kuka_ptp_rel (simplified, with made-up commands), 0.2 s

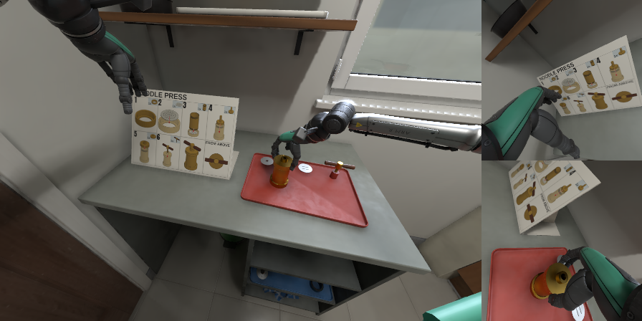R joints 125 70 -119 109 -97 47 -159, 547 -266 109, 0 0 -100, 93 36 0, 60, tips 15 9 125, 24 84 126, 6 84 125, -10 43 56, -22 41 51. L joints 103 36 -60 91 63 -98 46, 588 139 317, 0 0 -100, -100 0 0, 96, tips 15 12 123, 21 -106 124, 4 -106 125, -13 -107 122, -28 -104 102. Torso joints 211. Base. Camera 161 -19 451, 76 -18 -63, -21 -98 3

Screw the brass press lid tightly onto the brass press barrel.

R: PTP_REL {A1 -0.08, A2 -0.60, A3 -0.44, A4 1.56, A5 -6.47, A6 1.65, A7 11.20}
R: GRIP(45.4)
L: PTP_REL {A1 -0.01, A2 -0.03, A3 -0.02, A4 -0.11, A5 -0.01, A6 0.05, A7 -0.06}
